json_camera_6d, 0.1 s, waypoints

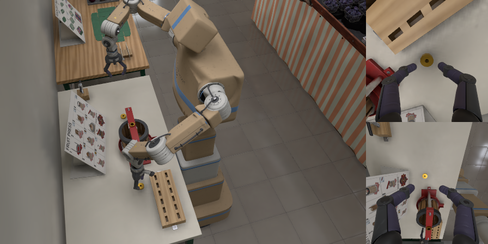R -381 -275 1816, -1 64 77, 96 -21 18, 52, tips 0 -35 146, 0 34 146. L -225 318 1658, -1 64 77, -24 74 -63, 45, tips 0 32 146, 0 -30 146. Base. Camera 1537, 1 -64 -77
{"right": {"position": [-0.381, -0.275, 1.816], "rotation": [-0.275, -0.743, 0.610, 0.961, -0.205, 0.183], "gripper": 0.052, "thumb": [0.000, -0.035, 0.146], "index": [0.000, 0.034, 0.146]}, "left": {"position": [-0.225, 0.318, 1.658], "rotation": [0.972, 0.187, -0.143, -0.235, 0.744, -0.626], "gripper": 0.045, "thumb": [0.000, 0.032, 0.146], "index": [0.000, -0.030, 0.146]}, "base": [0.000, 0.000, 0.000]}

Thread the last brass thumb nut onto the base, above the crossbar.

{"right": {"position": [-0.381, -0.275, 1.815], "rotation": [-0.272, -0.744, 0.610, 0.962, -0.203, 0.181], "gripper": 0.054, "thumb": [0.000, -0.036, 0.146], "index": [0.000, 0.035, 0.146]}, "left": {"position": [-0.226, 0.333, 1.675], "rotation": [0.968, 0.200, -0.150, -0.250, 0.744, -0.620], "gripper": 0.048, "thumb": [0.000, 0.033, 0.147], "index": [0.000, -0.032, 0.147]}, "base": [0.000, 0.000, 0.000]}
